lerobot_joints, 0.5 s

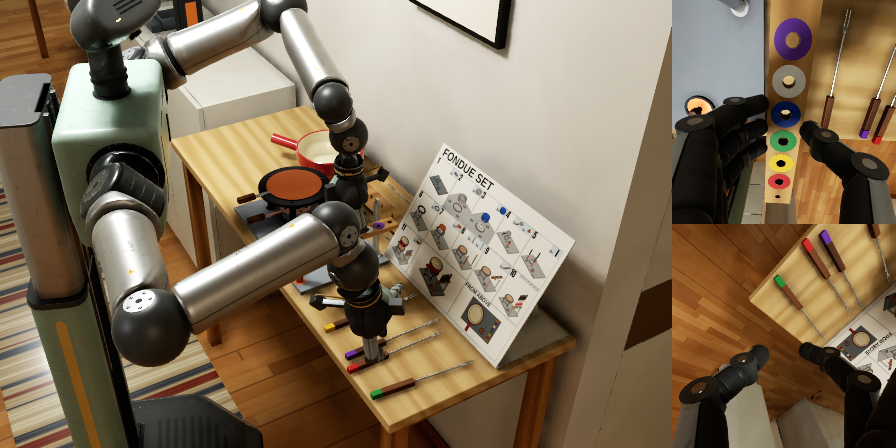R joints 132 83 -120 114 -79 13 52, 482 -425 204, 25 23 -94, 30 90 30, 26, tips 0 -23 145, 23 102 129, 0 21 147, -23 103 129. L joints 115 4 -112 96 -66 22 -69, 493 -52 162, 1 -1 -100, 32 -95 1, 28, tips 0 23 145, 23 -22 147, 0 -22 146, -23 -22 147. Torso joints 723. Base. Camera 265 -1345 1135, 12 80 -59, 99 -16 -1
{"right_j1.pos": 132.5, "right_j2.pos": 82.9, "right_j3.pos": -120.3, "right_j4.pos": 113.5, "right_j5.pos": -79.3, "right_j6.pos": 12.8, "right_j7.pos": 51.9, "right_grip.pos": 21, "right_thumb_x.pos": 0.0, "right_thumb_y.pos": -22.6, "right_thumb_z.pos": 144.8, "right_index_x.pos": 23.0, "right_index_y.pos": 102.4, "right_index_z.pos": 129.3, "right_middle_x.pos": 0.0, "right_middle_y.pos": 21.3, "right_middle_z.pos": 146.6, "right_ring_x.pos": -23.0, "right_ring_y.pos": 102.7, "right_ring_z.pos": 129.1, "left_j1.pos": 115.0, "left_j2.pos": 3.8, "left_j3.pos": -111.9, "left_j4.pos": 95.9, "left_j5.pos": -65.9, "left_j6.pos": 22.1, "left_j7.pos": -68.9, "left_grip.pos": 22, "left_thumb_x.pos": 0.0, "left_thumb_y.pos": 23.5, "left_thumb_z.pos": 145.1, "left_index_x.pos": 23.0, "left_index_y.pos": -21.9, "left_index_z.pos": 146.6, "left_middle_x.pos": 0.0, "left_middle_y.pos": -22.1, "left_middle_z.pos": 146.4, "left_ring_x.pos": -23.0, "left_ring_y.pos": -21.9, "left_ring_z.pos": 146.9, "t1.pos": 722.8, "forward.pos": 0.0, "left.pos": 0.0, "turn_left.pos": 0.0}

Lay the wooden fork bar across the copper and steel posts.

{"right_j1.pos": 132.4, "right_j2.pos": 82.9, "right_j3.pos": -120.4, "right_j4.pos": 113.2, "right_j5.pos": -79.2, "right_j6.pos": 12.8, "right_j7.pos": 51.6, "right_grip.pos": 21, "right_thumb_x.pos": 0.0, "right_thumb_y.pos": -22.7, "right_thumb_z.pos": 144.8, "right_index_x.pos": 23.0, "right_index_y.pos": 102.0, "right_index_z.pos": 130.3, "right_middle_x.pos": 0.0, "right_middle_y.pos": 21.7, "right_middle_z.pos": 146.6, "right_ring_x.pos": -23.0, "right_ring_y.pos": 102.8, "right_ring_z.pos": 129.3, "left_j1.pos": 120.0, "left_j2.pos": 15.0, "left_j3.pos": -109.8, "left_j4.pos": 106.0, "left_j5.pos": -69.4, "left_j6.pos": 24.2, "left_j7.pos": -68.8, "left_grip.pos": 10, "left_thumb_x.pos": 0.0, "left_thumb_y.pos": 13.9, "left_thumb_z.pos": 142.3, "left_index_x.pos": 23.0, "left_index_y.pos": -17.0, "left_index_z.pos": 145.5, "left_middle_x.pos": 0.0, "left_middle_y.pos": -17.7, "left_middle_z.pos": 145.4, "left_ring_x.pos": -23.0, "left_ring_y.pos": -16.2, "left_ring_z.pos": 145.6, "t1.pos": 722.8, "forward.pos": -0.1, "left.pos": -0.1, "turn_left.pos": 0.0}
